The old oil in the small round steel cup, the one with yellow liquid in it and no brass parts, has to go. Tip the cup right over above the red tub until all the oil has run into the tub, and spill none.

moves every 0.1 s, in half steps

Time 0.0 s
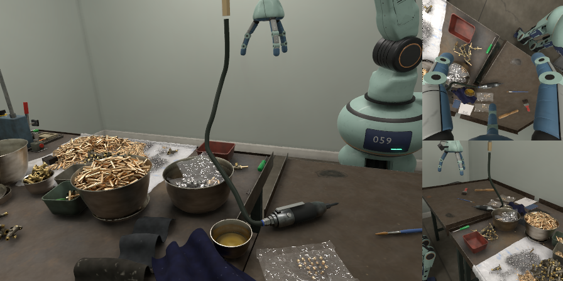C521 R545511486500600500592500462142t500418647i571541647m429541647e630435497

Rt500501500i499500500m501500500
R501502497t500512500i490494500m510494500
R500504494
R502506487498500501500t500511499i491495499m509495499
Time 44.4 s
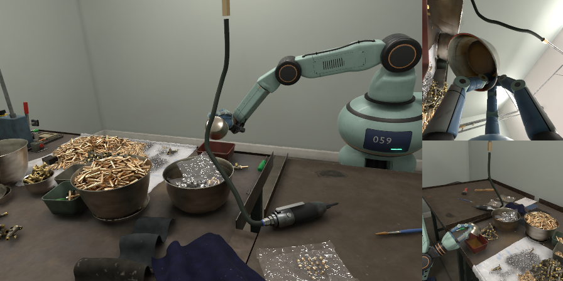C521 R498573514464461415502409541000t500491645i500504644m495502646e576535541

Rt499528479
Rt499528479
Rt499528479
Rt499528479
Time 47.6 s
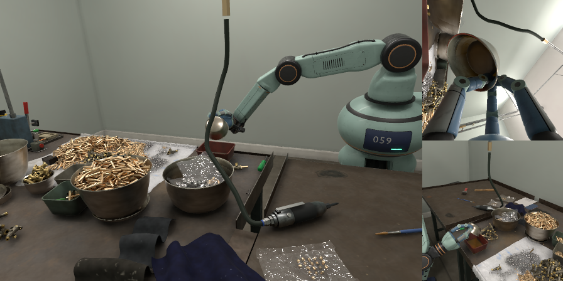C521 R498573514464461415502409541000t500491645i500504644m495502646e576535541

Rt498528480
Rt498528480
Rt498528480
Rt498528480
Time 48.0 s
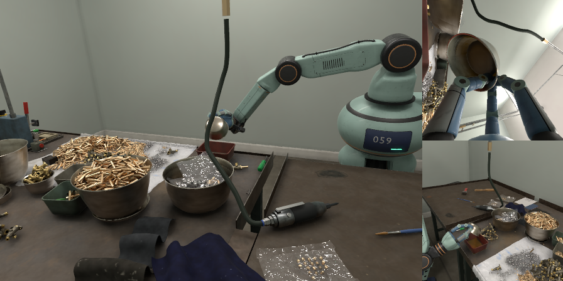C521 R498573514464461415502409541000t500491645i500504644m495502646e576535541

Rt498528480
Rt498528480
Rt498528480
Rt498528480
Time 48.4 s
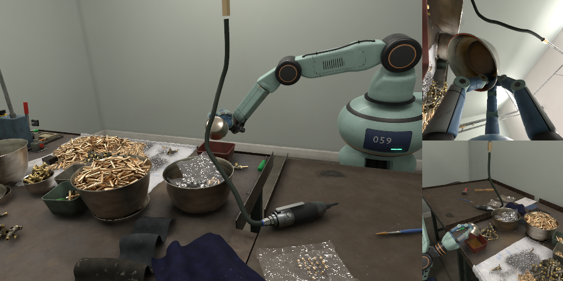C521 R498573514464461415502409541000t500491645i500504644m495502646e576535541

Rt498528480
Rt498528480m538486462
Rt498528480
Rt498528480
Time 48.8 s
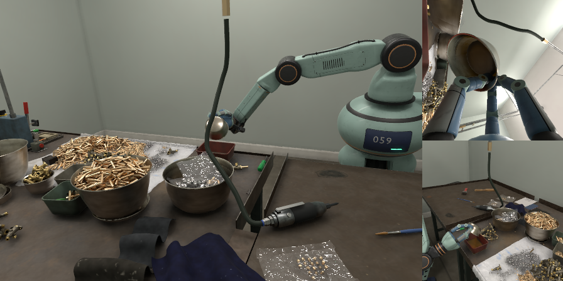C521 R498573514464461415502409541000t500491645i500504644m495502646e576535541

Rt498528480
Rt498528480
Rt498528480
Rt498528480
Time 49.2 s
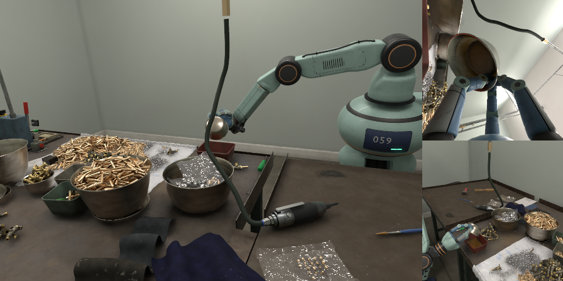C521 R498573514464461415502409541000t500491645i500504644m495502646e576535541

Rt498528480
Rt498528480
Rt498528480
Rt498528480
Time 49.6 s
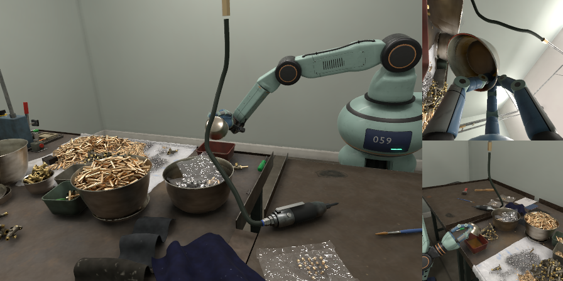C521 R498573514464461415502409541000t500491645i500504644m495502646e576535541

Rt498528480
Rt498528480
Rt498528480
Rt498528480
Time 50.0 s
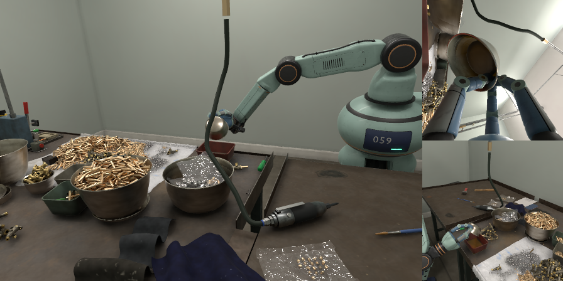C521 R498573514464461415502409541000t500491645i500504644m495502646e576535541

Rt498528480
Rt498528480
Rt498528480
Rt498528480
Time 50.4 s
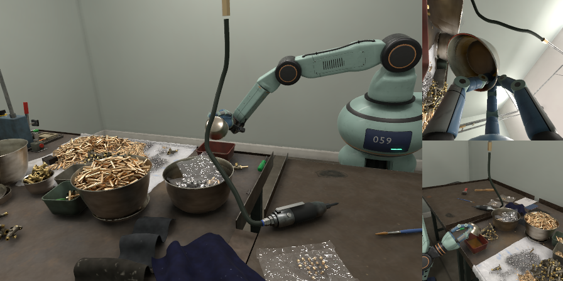C521 R498573514464461415502409541000t500491645i500504644m495502646e576535541

Rt498528480
Rt498528480
Rt498528480
Rt498528480
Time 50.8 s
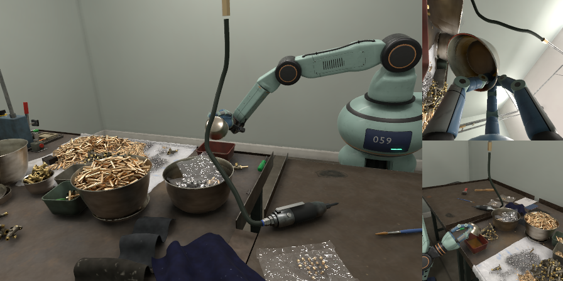C521 R498573514464461415502409541000t500491645i500504644m495502646e576535541

Rt498528480
Rt498528480
Rt498527480
Rt498527480
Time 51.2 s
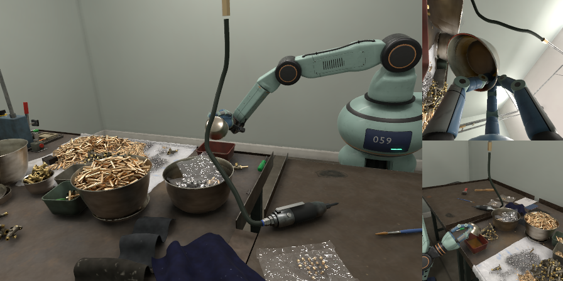C521 R498573514464461415502409541000t500491645i500504644m495502646e576535541

Rt498527480
Rt498527481
Rt498527481
R500498500502498499500t498527481
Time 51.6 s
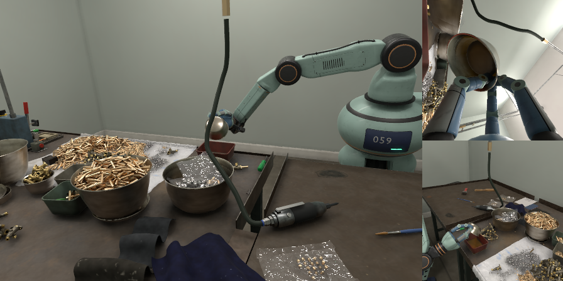C521 R498573514464462415502409540000t500491645i500504644m495502646e576535541

R499496496506498498500t498527481
R498494494510498499500t498527481
R497492490514498498500t498527481
R494492489518496496500t498527481
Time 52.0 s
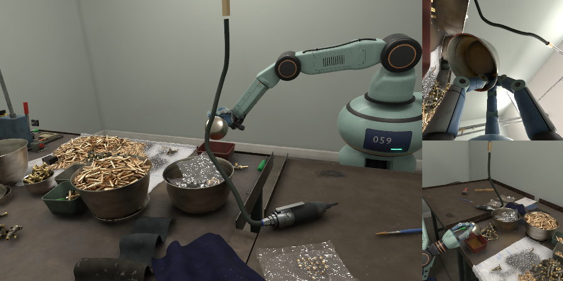C521 R498571512465470411500405532000t500491645i500504644m495502646e576530541

R494490487522494495500t498527481
R495488485525496494500t498527481
R496488482528496495500t498527481
R495490478530494497500t498527481
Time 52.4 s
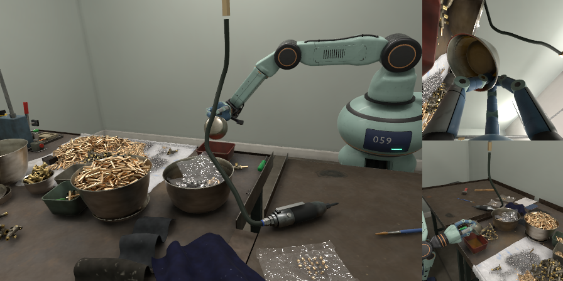C521 R497570508467489406496401513000t500491645i500504644m495502646e575519540

R495492477530492495500t498527481
R495490477530494495500t498527481
R497492476532494496500t498527481
R497494476532492496500t498527481
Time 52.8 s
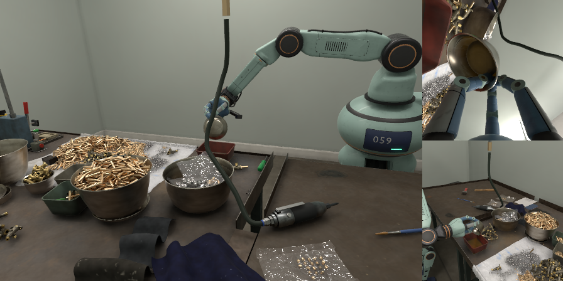C521 R496569503472512405493401489000t500491645i500504644m495502646e575508537

R494494475530494497500t498527481
R497496476530494497500t498527481
R498496475533494498500t498527481
R498498473533494498500t498527481
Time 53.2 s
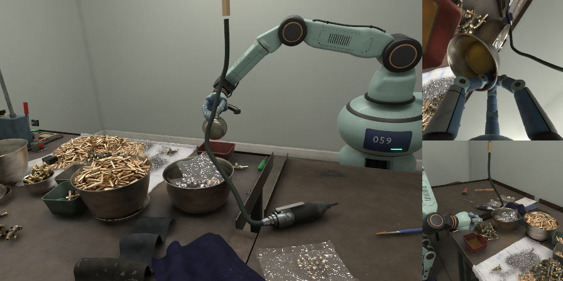C521 R495569497477534409493406466000t500491645i500504644m495502646e576497531

R498498473531494499500t498527481
R500498473531494499500t498527481
R500500475531494499500t498527481
R501500477531494499500t498527481
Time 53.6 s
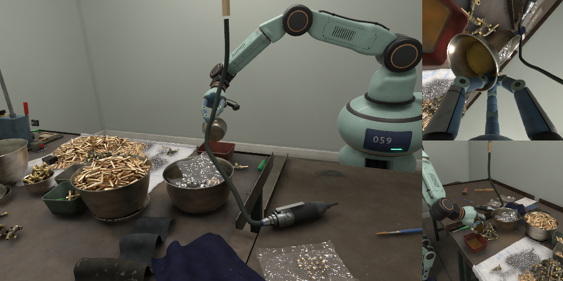C521 R496570492481555419495417445000t500491645i500504644m495502646e577488524

R501502477533494498500t498527481
R502502479532494500500t498527481
R501504477532494500500t498527481
R503506476532496500500t498527481
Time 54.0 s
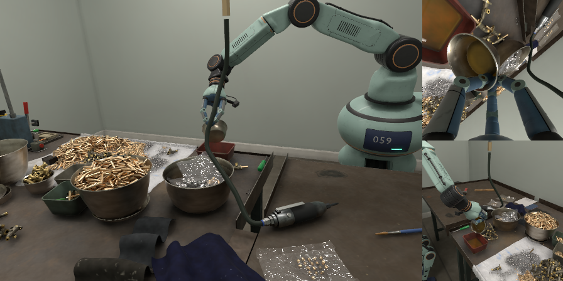C521 R496571487484573433498432427000t500491645i500504644m495502646e579482516

R503506478532496500500t498527481
R503506478532494500500t498527481
R504504480532494502500t498527481
R505506482532492502500t498527481
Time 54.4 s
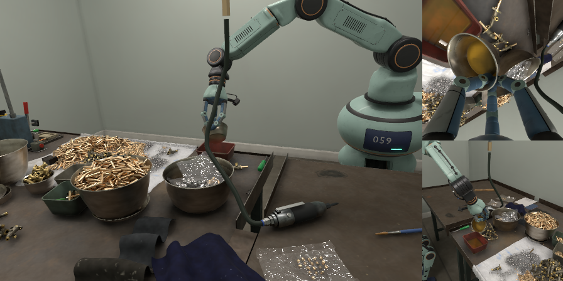C521 R497573484485585449501449414000t500491645i500504644m495502646e582477508

R507506483532490502500t498527481m539486461
R511506482533486504500t498527481
R514506483531482505500t498527481
R516510484531482505500t498527481
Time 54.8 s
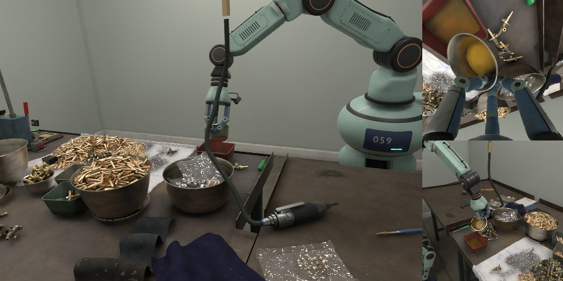C521 R500575480486595472514473405000t500491645i500504644m495502646e584474500

R515508489532482507500t498527481
R518508490532482507500t498527481
R518510490530482507500t498527481
R517512493530480509500t498527481
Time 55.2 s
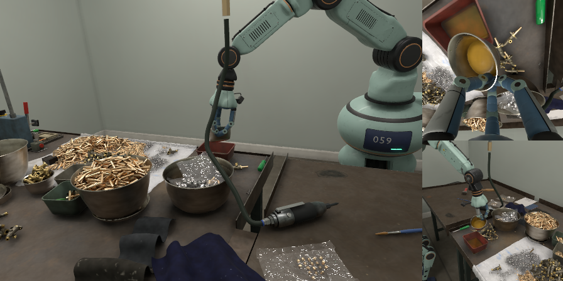C521 R503577479483598492529497404000t500492645i500504644m495502646e587471493

R516512497531482511500t498527481
R516510497529482512500t498527481
R516510499527482512500t498527481
R515510501525484513500t498527481
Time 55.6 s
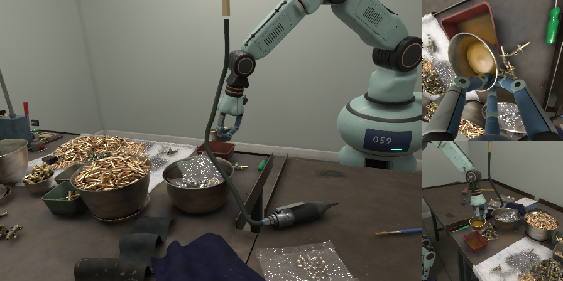C521 R506580479473596509541520411000t500492645i500504644m495502646e591468487

R511508501523488512500t498527481
R509508501520490510500t498526481
R507508502518492509500t498526481
R505506503515494508500t498526482
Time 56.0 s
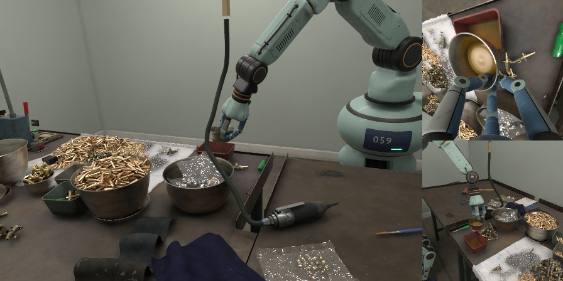C521 R508581480465591520545535418000t500492645i500504644m495502645e594467483

R503504503511496507500t498526482
R503502501506498506500t498526482
R502502499505498503500t498526482
Rt498526482
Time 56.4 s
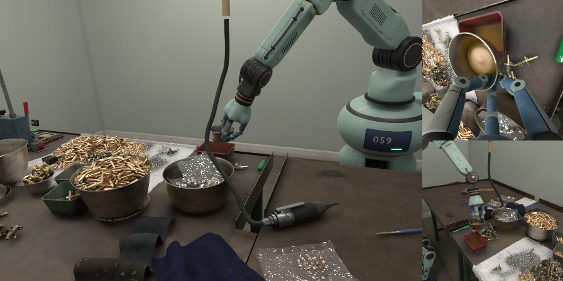C521 R508582480461589524546541421000t500492645i500504644m495502645e594467481

Rt498526482
Rt498526482
Rt498526482
R502498499t498526482
